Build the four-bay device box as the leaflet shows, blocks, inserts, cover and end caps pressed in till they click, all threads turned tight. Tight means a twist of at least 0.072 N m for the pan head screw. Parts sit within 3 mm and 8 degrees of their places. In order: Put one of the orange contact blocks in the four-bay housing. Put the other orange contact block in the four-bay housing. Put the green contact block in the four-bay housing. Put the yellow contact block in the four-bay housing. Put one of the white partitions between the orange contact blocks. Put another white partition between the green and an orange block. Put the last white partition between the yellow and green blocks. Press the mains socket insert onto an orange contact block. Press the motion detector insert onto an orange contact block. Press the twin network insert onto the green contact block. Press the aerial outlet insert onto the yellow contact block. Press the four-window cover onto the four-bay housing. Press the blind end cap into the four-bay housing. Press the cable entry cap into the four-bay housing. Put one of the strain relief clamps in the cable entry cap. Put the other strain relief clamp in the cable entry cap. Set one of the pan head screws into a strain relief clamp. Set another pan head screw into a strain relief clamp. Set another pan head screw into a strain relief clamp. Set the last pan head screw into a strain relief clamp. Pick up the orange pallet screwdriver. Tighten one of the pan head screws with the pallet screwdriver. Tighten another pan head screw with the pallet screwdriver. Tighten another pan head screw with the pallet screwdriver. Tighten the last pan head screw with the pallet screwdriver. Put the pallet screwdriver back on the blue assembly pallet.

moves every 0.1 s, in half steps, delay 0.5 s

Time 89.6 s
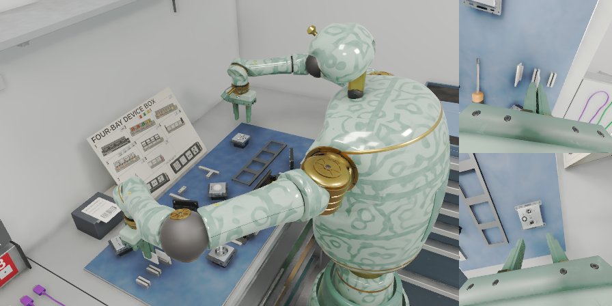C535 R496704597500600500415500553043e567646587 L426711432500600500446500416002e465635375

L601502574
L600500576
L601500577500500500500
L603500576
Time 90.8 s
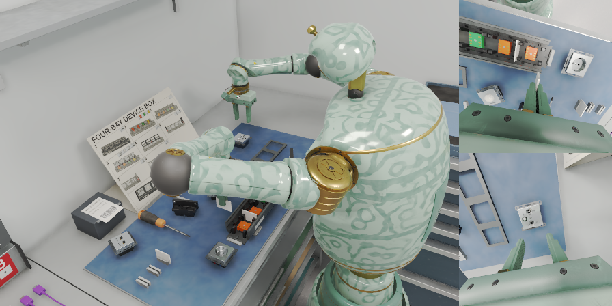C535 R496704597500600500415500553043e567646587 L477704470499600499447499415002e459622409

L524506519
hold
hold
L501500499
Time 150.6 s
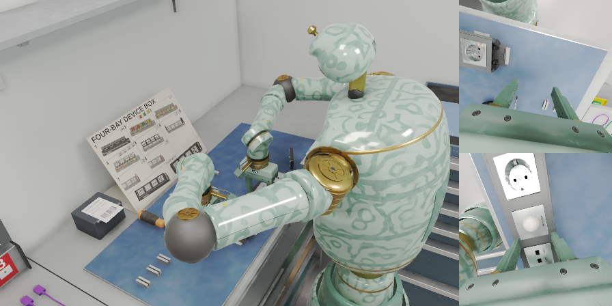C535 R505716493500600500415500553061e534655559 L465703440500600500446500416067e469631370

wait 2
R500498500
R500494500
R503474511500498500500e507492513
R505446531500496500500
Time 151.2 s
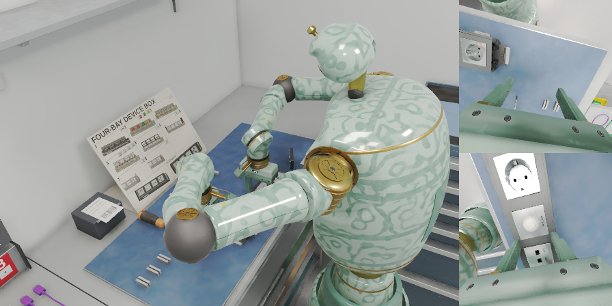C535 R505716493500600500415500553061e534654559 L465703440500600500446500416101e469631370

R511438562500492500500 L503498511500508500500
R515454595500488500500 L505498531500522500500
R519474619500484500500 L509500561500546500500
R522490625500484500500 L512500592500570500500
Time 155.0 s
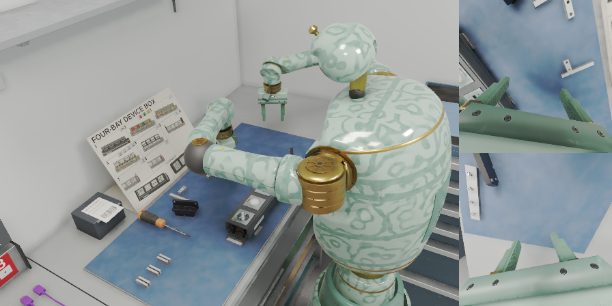C535 R529704594501600500401501514061e601638592 L480710526500600500470500595102e469646455

B477497436
B481497447
B486497459
B492498475
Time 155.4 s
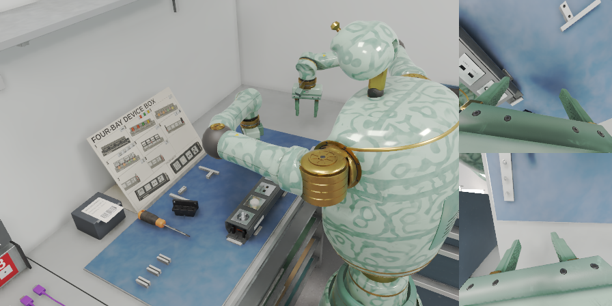C535 R565704598500600500405500532061e635638582 L505709540500600500488500599102e480646472

hold
hold
hold
hold
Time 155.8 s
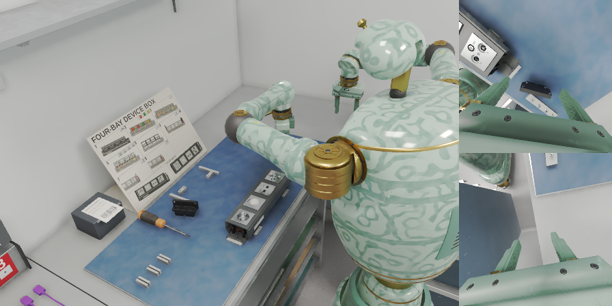C535 R602703594500600500413500549061e667638566 L532709549500600500507500600102e495646487

hold
L499522499
L496546499500502500500
L496558499
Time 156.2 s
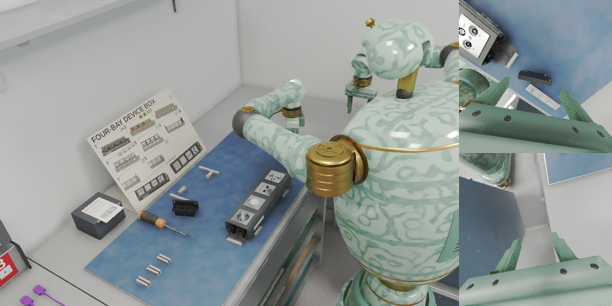C535 R610704593500600500415500553061e674638561 L538709550500600500511500599102e499646491

L500554500
L500540500
L501526499
hold
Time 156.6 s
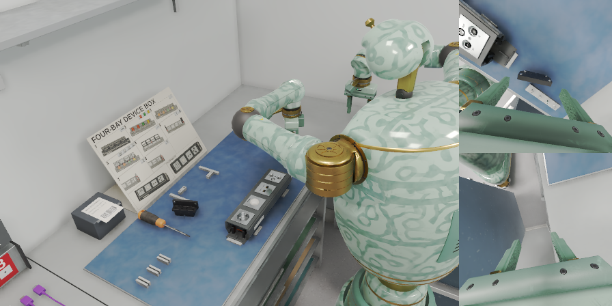C535 R610703593500600500415500553061e674638562 L538711550500600500511500599102e498647490

hold
hold
hold
L499500499500500500460
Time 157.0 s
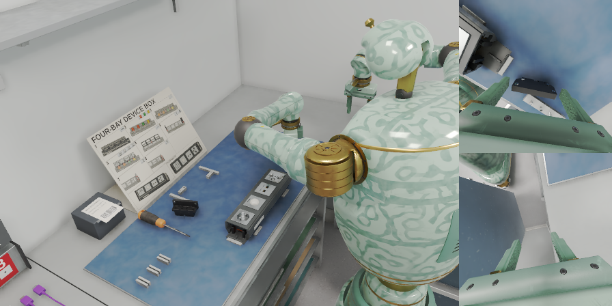C535 R610703593500600500415500553061e674638562 L537722550500600500512500599102e500655490

L499500499500500500460
L500500500500500500460
L500498500500500500490
L501496499500500500490
L501486499500500500490
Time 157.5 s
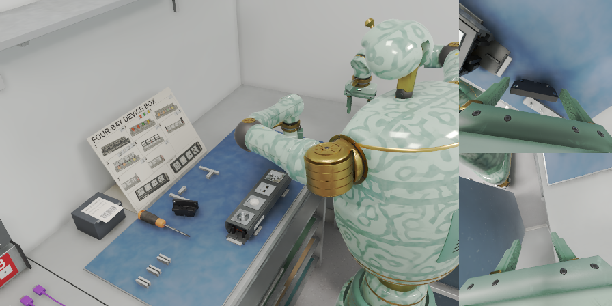C535 R610703593500600500415500553061e674638562 L537723550500600500512500599102e500655490

L500472500
L500458500
L501450499
L501446499
L499446496
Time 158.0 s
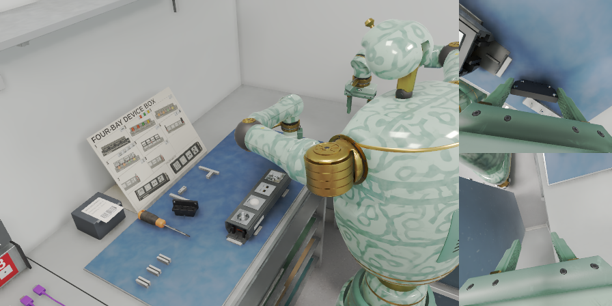C535 R610704593500600500415500553061e674638562 L537723550500600500512500599085e500655490

L490448479500494500500
L475452457500486500500
L455466426500474500500
L441480401500466500500
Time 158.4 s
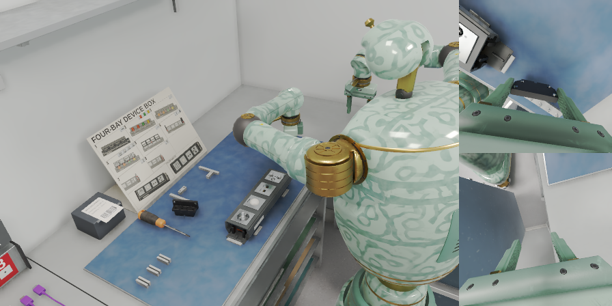C535 R610703593500600500415500553061e674638562 L537716550500600500512500599085e499651490

L436490386499460499500
L433496384497460500500
L433500386497460500500
L433502386497460500500
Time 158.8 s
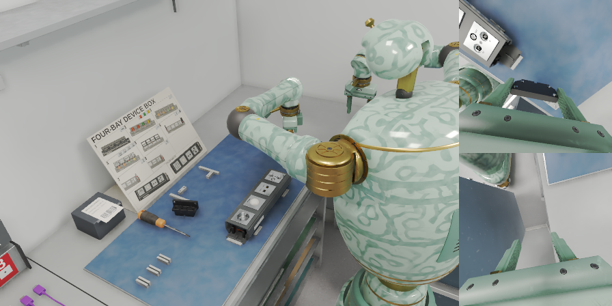C535 R610704593500600500415500553061e674638562 L535705546500600500507500600085e494644487

L434502385497460500500
L434502385497460500500
L433502384499460501500
L433502384499460501500
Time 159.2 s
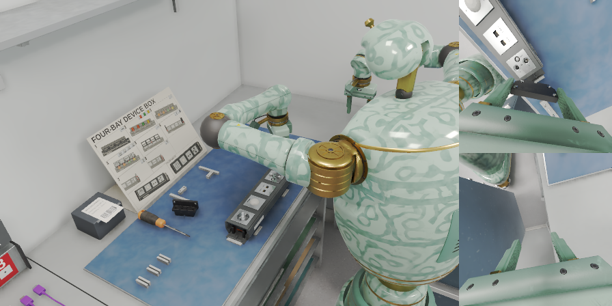C535 R610703593500600500415500553061e674638562 L522702524500600501480499598085e476638469

L434504385497462500500
L434510385497462500500
L433516386499460501500
L437518393499462501500
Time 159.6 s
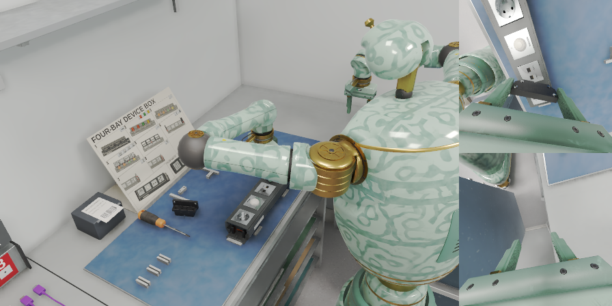C535 R610703593500600500415500553061e674638562 L508702501500600501453499588085e465637443

L453516415499472499500
L469512443499482499500
L483508472499490501500
hold
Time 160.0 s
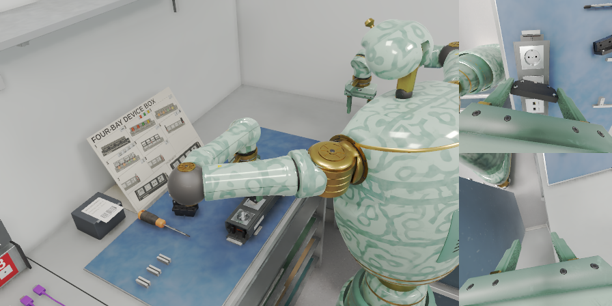C535 R610704593500600500415500553061e674638562 L495703477500600501431500572085e464639412

L500500497
hold
L501502499
L503516497499498499500
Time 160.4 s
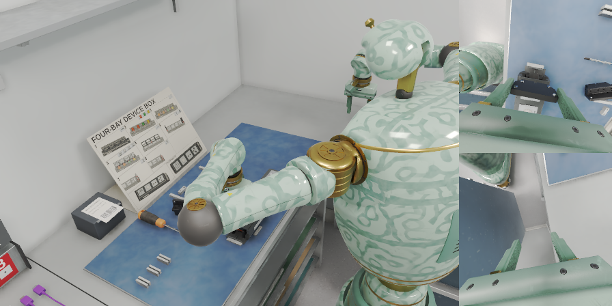C535 R610703592500600500415500553061e674638562 L485706460501600501417500556085e471642389

L503530494
L501536496500498500500
L500536497
L501528499
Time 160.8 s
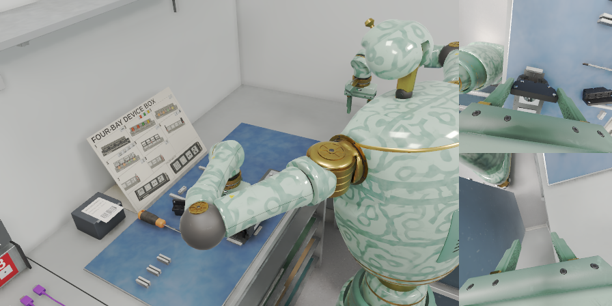C535 R610703593500600500415500553061e674638562 L484707459500600501416499555085e472643388

L500522500
L500520500
L501524499
L501524499
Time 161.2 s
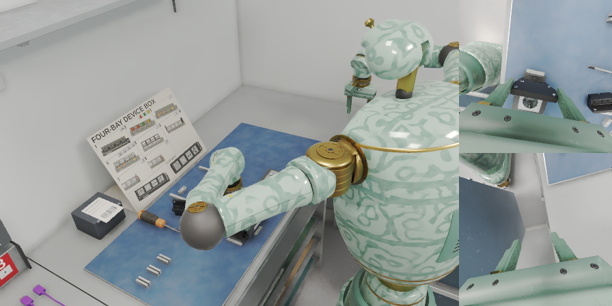C535 R610703593500600500415500553061e674638562 L484713458500600500415500553085e472643388

L500522500
L500520500
L499516499
L497518497
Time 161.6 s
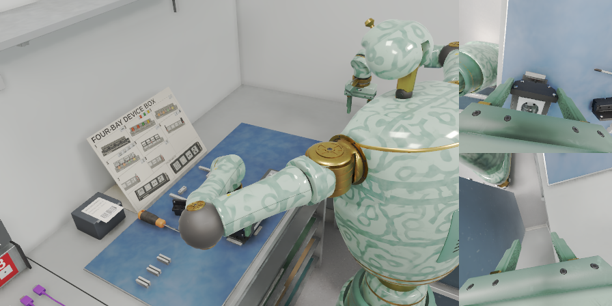C535 R610703593500600500415500553061e674638562 L484718458500600500416500554085e471644390

L497522497
L497524497499500501500
L497522497
L497516497
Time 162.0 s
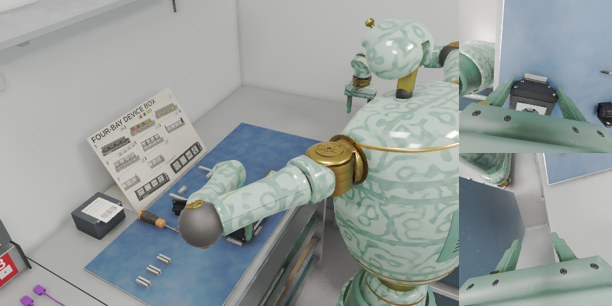C535 R610703593500600500415500553061e674638562 L485722458501600501416500554085e471644391

L497506497
L497500497
L497494497
L497492497
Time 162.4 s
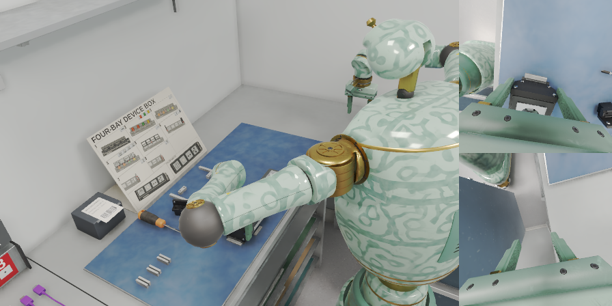C535 R610704592500600500415500553061e674638562 L485722458501600501416500554085e470644391

hold
hold
hold
R504500499 L499494499499500501517
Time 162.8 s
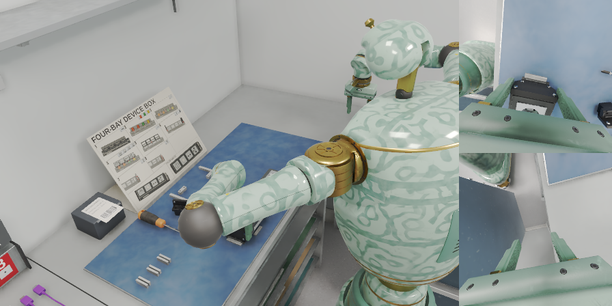C535 R610704593500600500415500553061e674638562 L485722458501600501416500554085e471644391

R507500499 L499492499
L499482499
L501476499
L501470499500500500500
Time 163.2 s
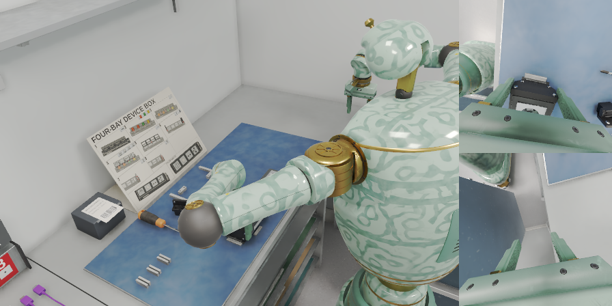C535 R610703593500600500415500553061e674638562 L484722458501600500416500554085e471644391

R501498499 L499466501
R501498499 L486462511500496500500
L470462524500492500500
L446470545500486500500
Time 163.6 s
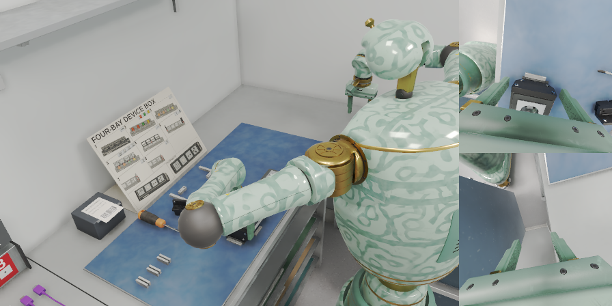C535 R611703593500600500415500553061e675638561 L484720458500600500416500554102e471644391

L430480560500482500500
L422490569500480500500e473484563
L419496569500480500500
L416500569501480501500
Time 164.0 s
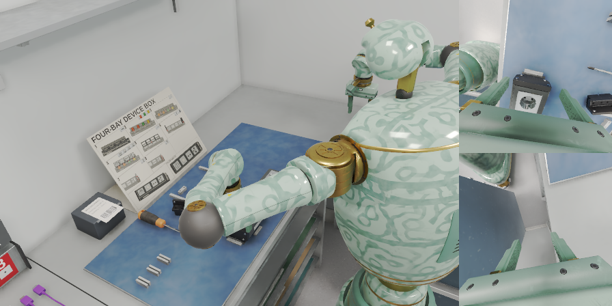C535 R611703592500600500415500553061e675638561 L483714459500600500415500553102e471643389

L419506566501480501500
L422508566501480501500
L425508563501482501500
L442508549501486501500
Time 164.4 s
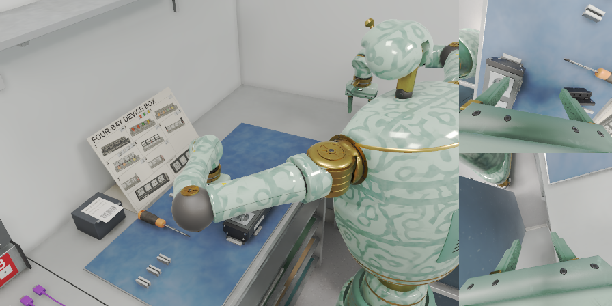C535 R611703593500600500415500553061e675638561 L468709472500600499409501541102e467642400

L462508532501490501500
L482504515
hold
hold
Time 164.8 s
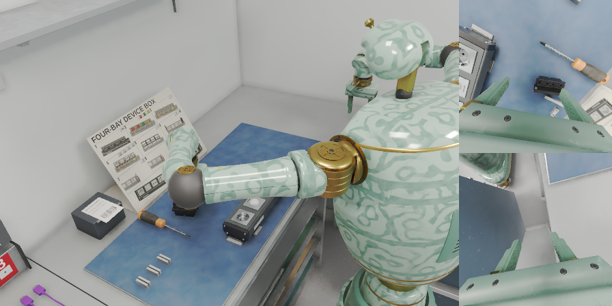C535 R611703593500600500415500553061e675638561 L451710486501600499404501527102e463640415

hold
L499518496
L499538493500502500500
L497548494
